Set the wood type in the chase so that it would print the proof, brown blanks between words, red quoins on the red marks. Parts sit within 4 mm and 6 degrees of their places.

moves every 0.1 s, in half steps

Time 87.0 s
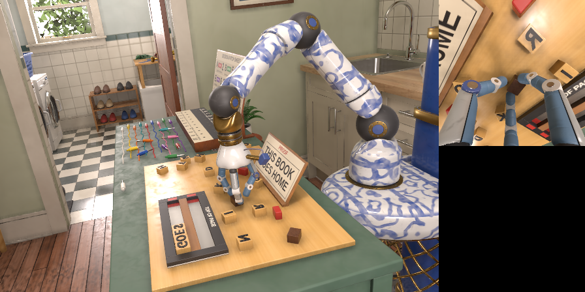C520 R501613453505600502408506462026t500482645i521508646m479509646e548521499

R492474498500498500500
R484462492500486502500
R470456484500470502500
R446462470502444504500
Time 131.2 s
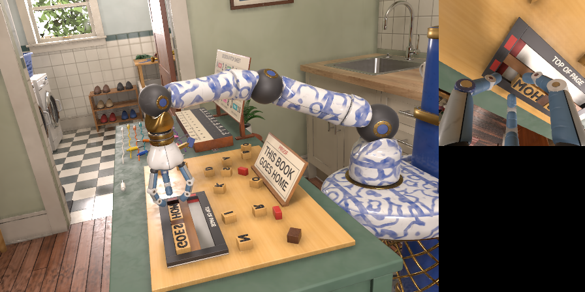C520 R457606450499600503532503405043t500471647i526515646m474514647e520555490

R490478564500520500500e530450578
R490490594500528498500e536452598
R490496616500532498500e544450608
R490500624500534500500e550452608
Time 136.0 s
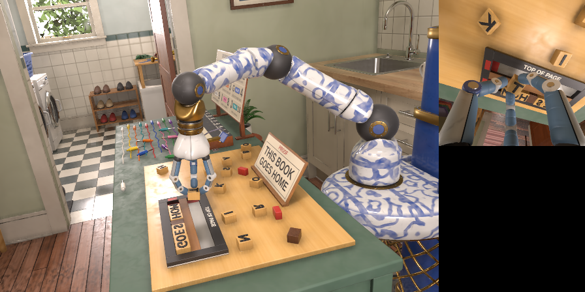C520 R473602444491600502505503400025t500483645i521509646m479509646e529541502

R520500370496482504500e508476450
R522500372496482504500e510480448
R520504380496482504500e510484448
R514514404496486504500
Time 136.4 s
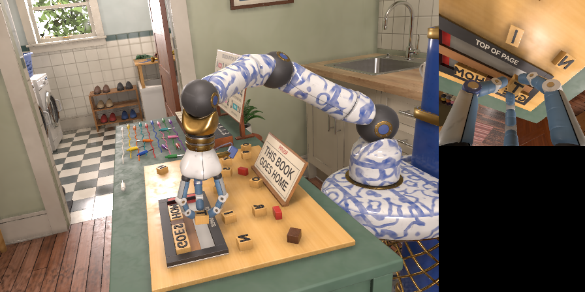C520 R479603417488599500519502402025t500483645i521509646m479509646e526543485

R506520434496490502500
R500520464
R498518484498498500500
R496510496
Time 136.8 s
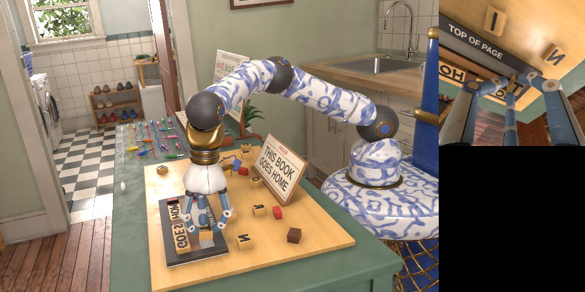C520 R480607411487599498522501402025t500483645i521509646m479509646e525546479

hold
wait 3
R494500496
R492500496
R492500496
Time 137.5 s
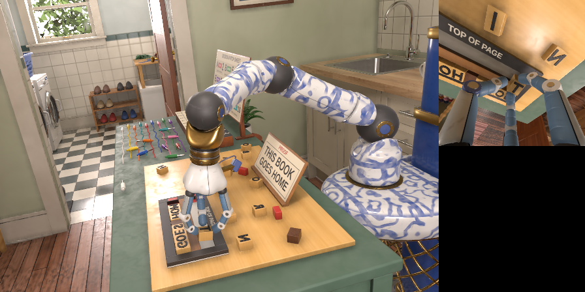C520 R480607411487599498522501402025t500483645i521509646m479509646e525546480

hold
hold
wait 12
R496506494500498500500
R498512490500496500500i493499497
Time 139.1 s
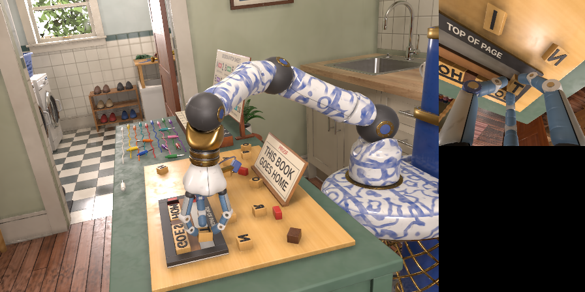C520 R480608410487599498523501403025t500483645i521509646m479509646e525546479

R500512492i492499497
R500508494
R500504496500500500500
R498504496
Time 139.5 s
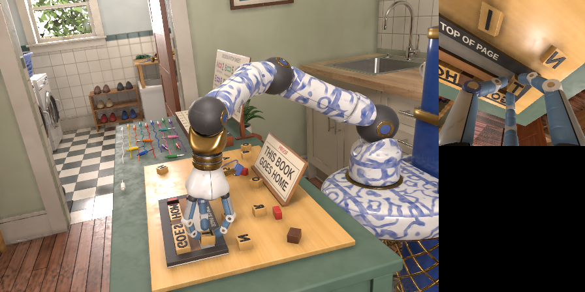C520 R481609410487599498524501403025t500483645i520509646m479508646e525546479

R496506496502500496500
R494508494502500490500
R490508492502500486500
R488506492502500484500
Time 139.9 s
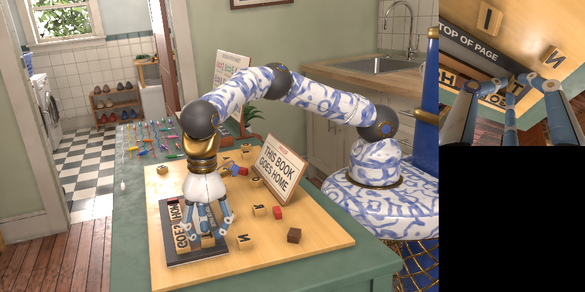C520 R481610409494600500524501403025t500483645i520509646m479508646e524549476

R490506492502500486500
R492504494502500490500
hold
R492502496
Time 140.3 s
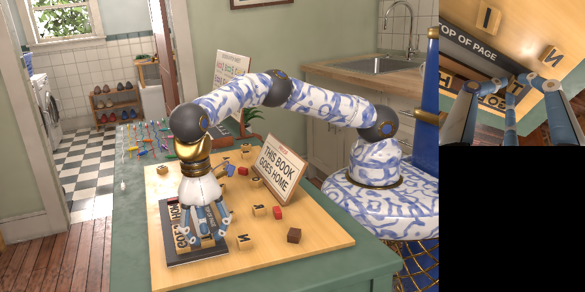C520 R480611409500600501524501403025t500483645i520509646m478508646e523553472

hold
hold
R494500496
hold
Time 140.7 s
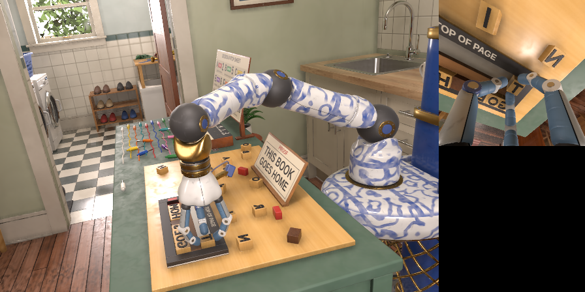C520 R480611409500600501524501403025t500483645i520509646m479508646e523553472

Rt500497501i496500499m506501498
Rt500492502i501503500m500504500
R494498496t500489502i504506501m497506500
Rt500491501i505506500m496506500
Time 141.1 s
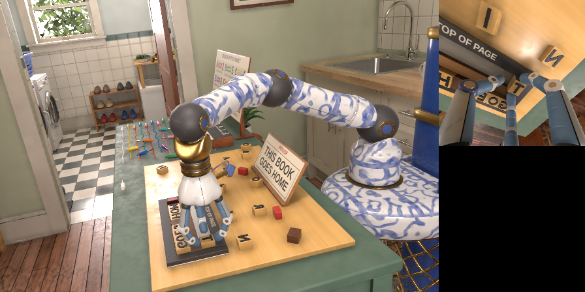C520 R480611409500600501524501403036t500475646i523513647m477512647e523553472

Ri504504500m497505500
Ri502501500m498502500
Rt500499500
Rm500499500
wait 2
R492490496
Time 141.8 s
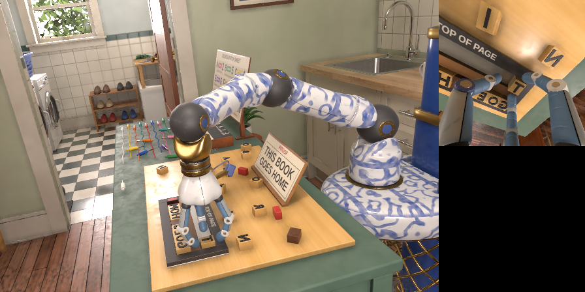C520 R480611409500600501524501403042t500471646i525515647m475515647e523553472

R492480498
R488472510502498500500
R480470528502494500500t500498500i501501500m499501500
R468480558504490500500e510460562
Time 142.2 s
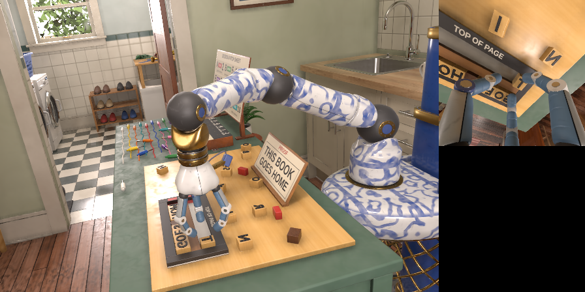C520 R479605412500600502526502403043t500471646i525515647m475515647e524551473

R456490586506488502500e510460582
R448496604508486502500e514458588
R446498612510484502500e518460590
R446500614508484504500e518462590
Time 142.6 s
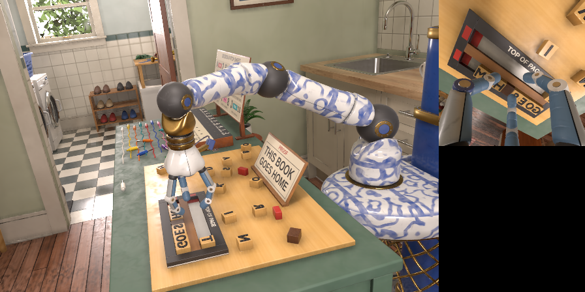C520 R470604435498600508536508407045t500469646i526515647m474515647e523549486

R444500616508484504500e526462590
R446500616508484504500e528464584
R444500616508484504500e528468582
R444500618508484504500e530470578
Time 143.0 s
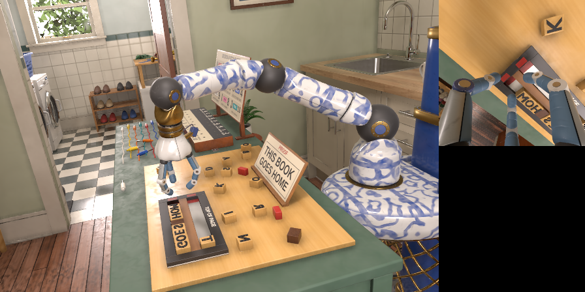C520 R460604461494599513547514413045t500469646i526515647m474515647e524549499

R444500618508484506500e530470576
R444500618508484506500e532474574
R444498616508484506500e532476568
R442498616508486506500e532478564
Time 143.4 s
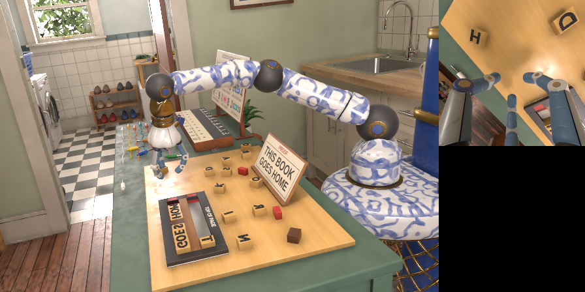C520 R449604487488598518556521420045t500469646i526515647m474515647e525551508

R442500616508486508500e530482564
R448504604506486508500
R454506588506486506500
R466508558504490504500
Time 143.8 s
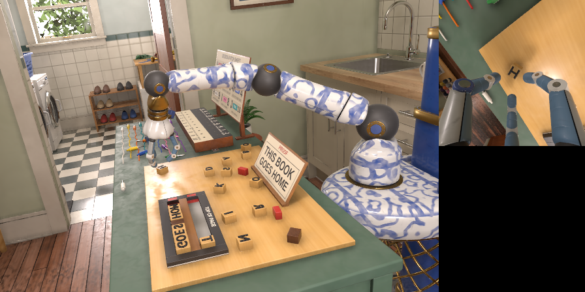C520 R440604510482596521564528428045t500469646i526516647m474515647e524555514

R476508528502496504500
R484504510
hold
hold
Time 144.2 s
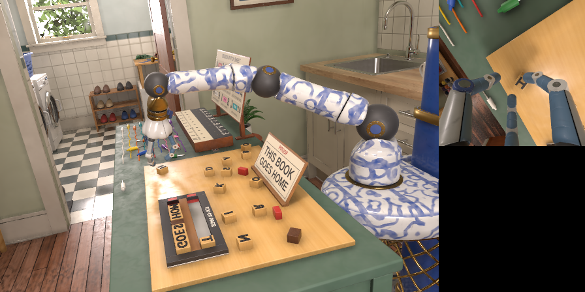C520 R438605514480596522565529430045t500469646i526516647m474515647e524556515

hold
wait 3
R492502502
hold
hold
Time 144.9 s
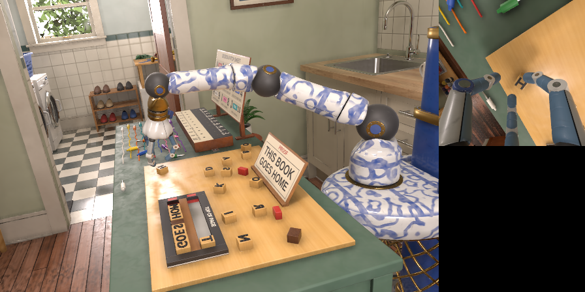C520 R438605514480596522565530430045t500469646i526516647m474515647e525556515

hold
R492508500
R496516502500502498500
R496524502
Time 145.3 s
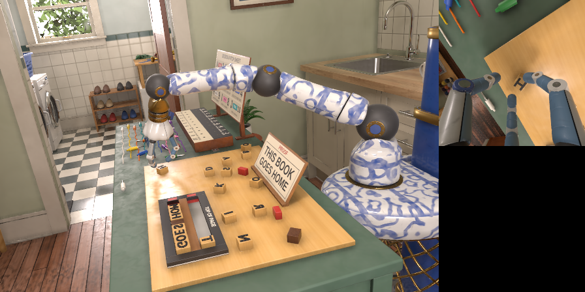C520 R439607514480596522564529429045t500469646i526516647m474515647e525556516

R494528502t500503500i498498500m502498500
R492524502t500508500i493496500m507496500
R490514500t500512500i490494500m510494500
R490506500t500502500i498499500m502499500
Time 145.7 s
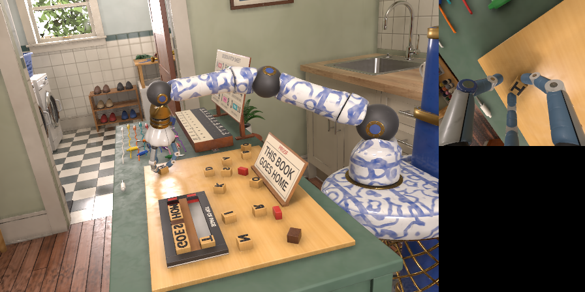C520 R439612514481596522564529429033t500476647i522512647m478512647e525557517

Rt500502498i495497497m505497497
Rt500501498i494497496m506497496
Rt500505498i492496497m508496497
hold
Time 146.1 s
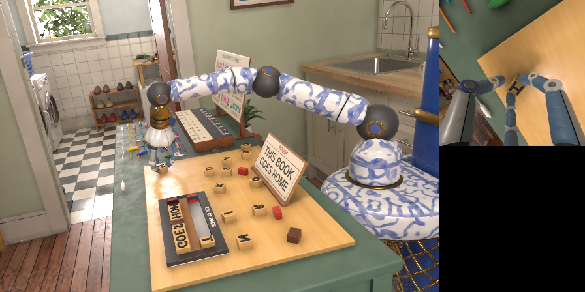C520 R439612514481596522564529429029t500479645i521510645m479509645e525557517

hold
Rt500501500
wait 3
R490490500
R492476498
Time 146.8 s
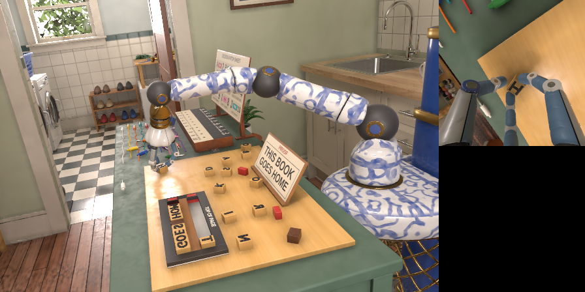C520 R439611514481596522564529429026t500482644i521509646m479509646e525557517

R496464486498502500500e534452526
R502458470498506502500e536446522
R516464440498510502500e540438518
R528476412496514502500
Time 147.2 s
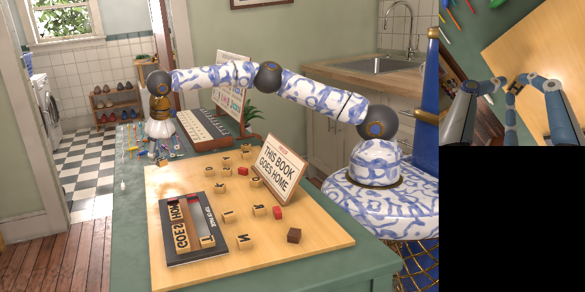C520 R442603507481596522561529426026t500482644i521509646m479509646e526552515

R536488392496516502500
R540496384496516500500
R542500380494516500500e530446492
R542502380494518502500e526452488
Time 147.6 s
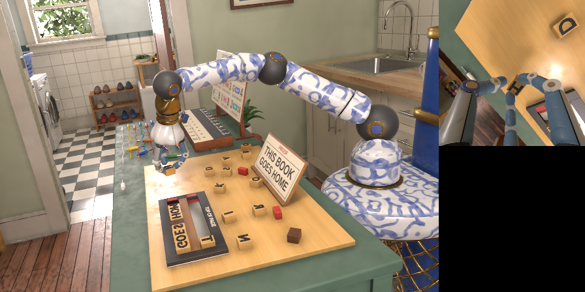C520 R452601482482596522551528419026t500482644i521509646m479509646e528546509

R540502380494518502500e524452478
R540502380496516502500e522456470
R540502382496516502500e522460464
R542500380494516502500e520462460
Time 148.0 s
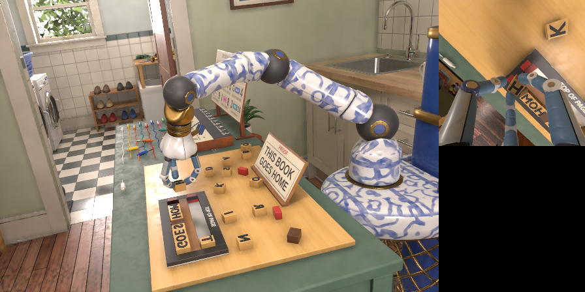C520 R463601456482596522539527412026t500482644i521509646m479509646e527543497

R542500378494518502500e520466454
R540502380496518502500e518472446
R540504382496516504500e518476446
R538504390496514504500
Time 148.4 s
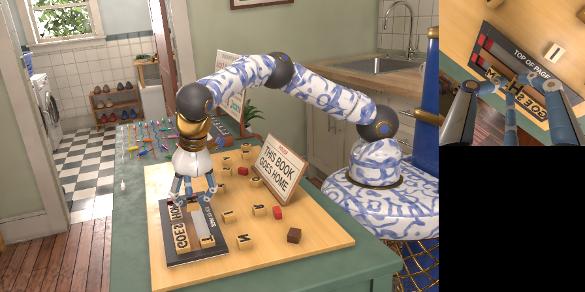C520 R473602430482596522526526407026t500482644i521509646m479509646e527544481

R530512412496512502500
R518522438496510502500
R504524466
R498520486
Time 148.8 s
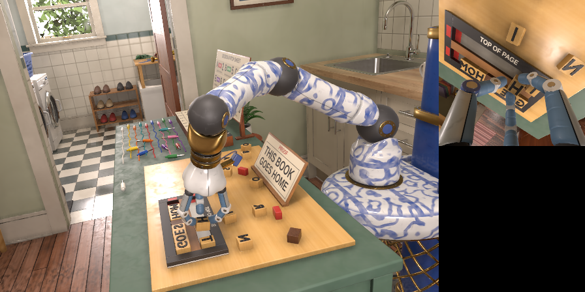C520 R479605416482596522519525405026t500482644i521509646m479509646e527546471

hold
R494504498
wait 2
R494500496
hold
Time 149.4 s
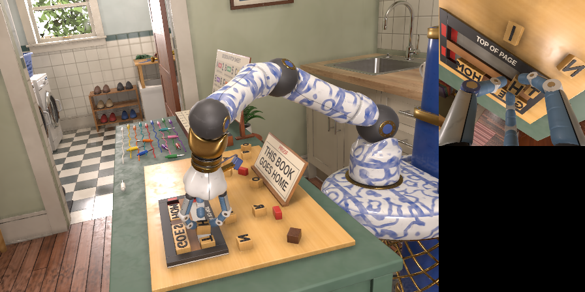C520 R479607416482596521519525405026t500482644i521509646m479509646e527546471

hold
hold
R494500496
R492500496
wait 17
R498506492498500498500t500499500i493499498m507499498
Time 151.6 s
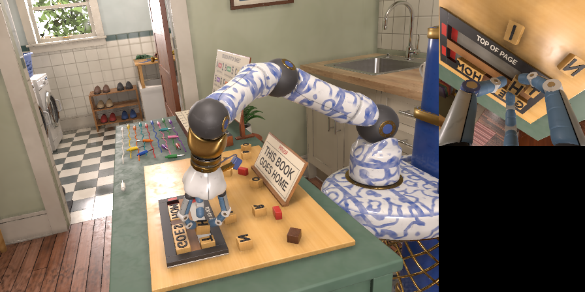C520 R479606416482596521519525405026t500482644i521509646m479509646e527546471

R500512490t500500501
R500512492498500498500t500500501
R500508494t500501500
R498506494
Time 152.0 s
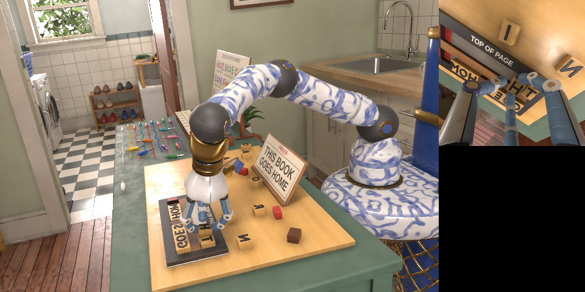C520 R480608415483596520519523405027t500481645i521509646m479509646e526547471

R498506494
R496506494500500494500
R492506494502500490500t500499500i493499498m508499498
R490508492502500486500
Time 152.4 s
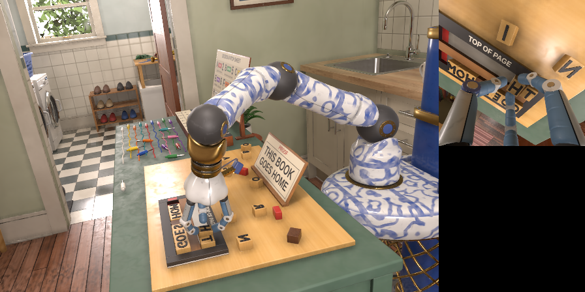C520 R480609415487597521520523405026t500482645i520509646m478508646e526549469

R488508492502500484500
R490508492502500486500
R490506492502500490500
R492504494
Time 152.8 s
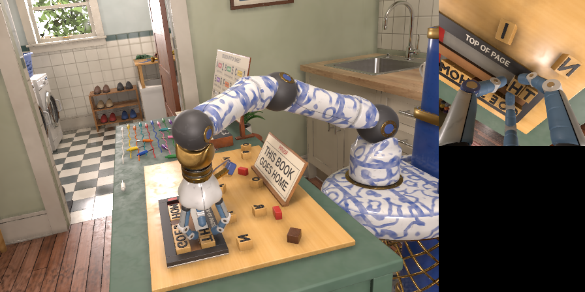C520 R479611414496597523522523405027t500481645i520509646m479508646e525554464

hold
hold
hold
hold
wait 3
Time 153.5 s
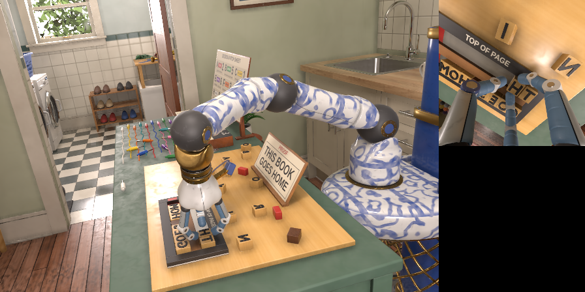C520 R479611414496597523522523405027t500481645i520509646m479508646e525554463

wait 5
R494500496
Rt500498500i496501498m505501498
R494500496t500493502i501504500m500504500
Rt500490502i504505501m497506501
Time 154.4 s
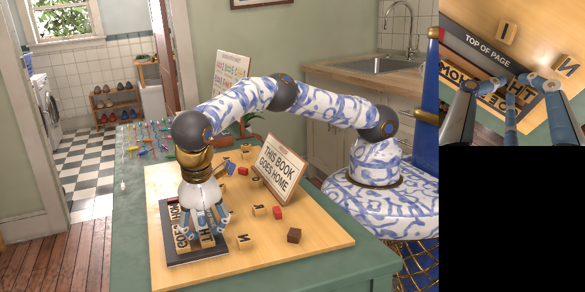C520 R479611414496597523522523405029t500479645i521510646m478510646e525554464

Ri505505501m497505501
Rm497504500
Rm497504500
hold
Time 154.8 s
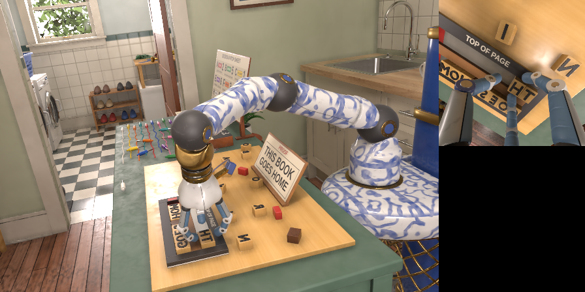C520 R479611414496597523522523405042t500471647i525514647m475514647e525554464

hold
R494502496
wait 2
Rm500501500
hold
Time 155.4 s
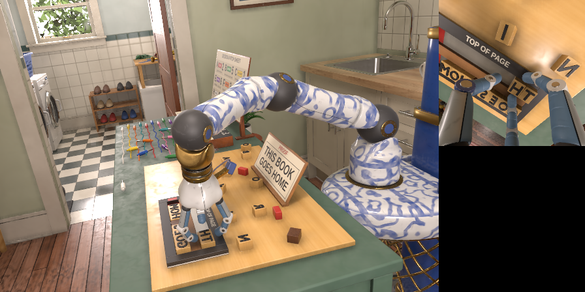C520 R480611414496597523522523405043t500471647i526515647m474515646e525554464

R494496494
R494486494
R496476502498498500500m500499501
R502468512496496500500m501499500e512444556
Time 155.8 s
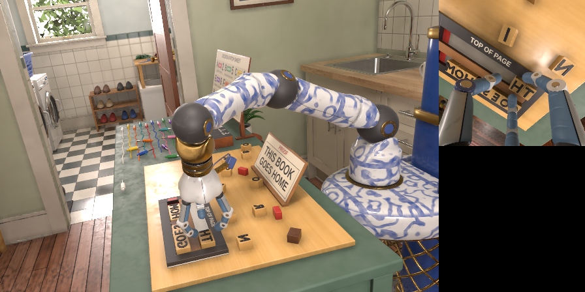C520 R480607415496597522523522405043t500471647i526515647m474516647e525552465

R516472532492494498500
R530486556486490496500m501499500
R540498570482488494500
R542506568482490494500
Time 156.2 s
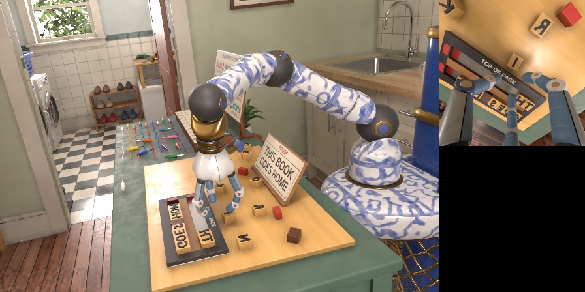C520 R488604428496599511530512405043t500471647i526515647m475515647e527543485

R532510552486492494500i499500500
R518510532492494494500e532468572
R506508514496496496500
hold
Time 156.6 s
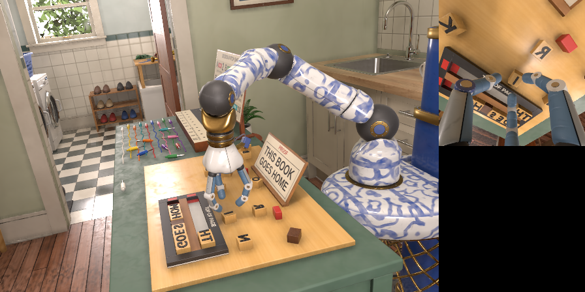C520 R493606434498600506534506406042t500471647i525515647m475515647e529540498

hold
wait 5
R494500498
hold
hold
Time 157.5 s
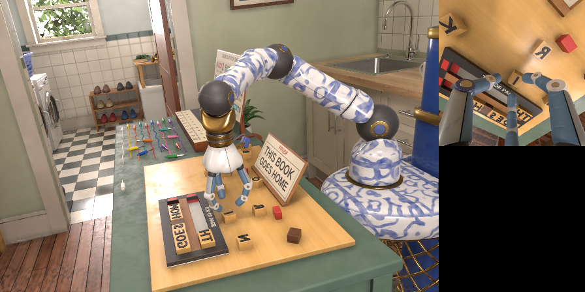C520 R493606434499600506534506406042t500471647i525515647m475515647e529540498

R492502500498502500500
R492506502
R492512502498500500500
R492518502498500500500
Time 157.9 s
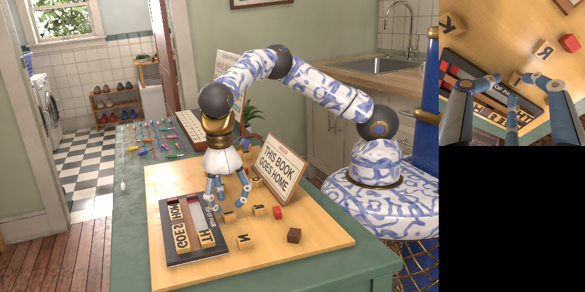C520 R492608434498600505534505406042t500471647i525515647m475515647e529540499

R492524502
R494526500
R496516498
R496506498t500503500i497498500m503498500
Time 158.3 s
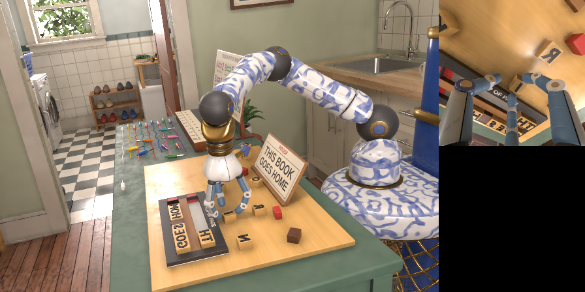C520 R492611435498600505533505406042t500471647i525515647m475515647e528542500

R494506498t500509500i492495500m508495500
R494506496t500502499i498499499m502499499
R494504496t500505498i494496497m506496497
Rt500503498i493497497m507497497
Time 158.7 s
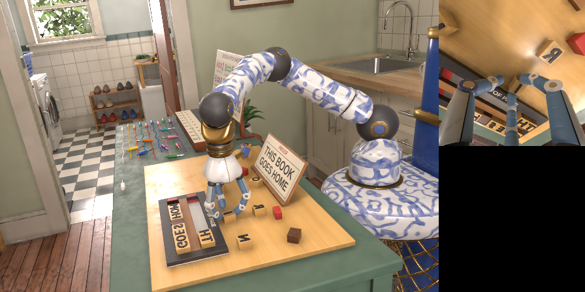C520 R492612435498600505533505406032t500477645i521511646m479511646e528542500

Rt500504499
hold
hold
Rm506498498
hold
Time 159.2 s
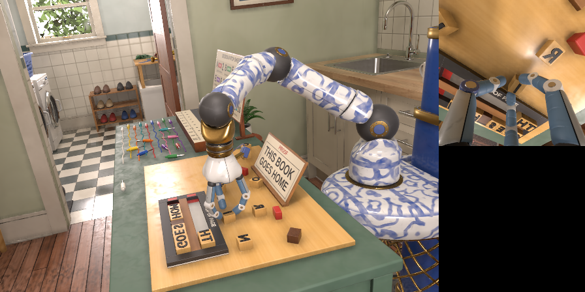C520 R492612435498600505533505406028t500480645i521510646m479510646e528542500

hold
Ri494498498
hold
hold
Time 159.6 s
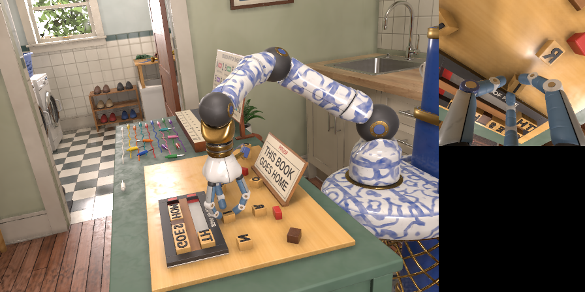C520 R492612435498600505533505406028t500480645i521510646m479509646e528542500

R496490498
R494476496
R486464488498502502500
R474460478496506506500
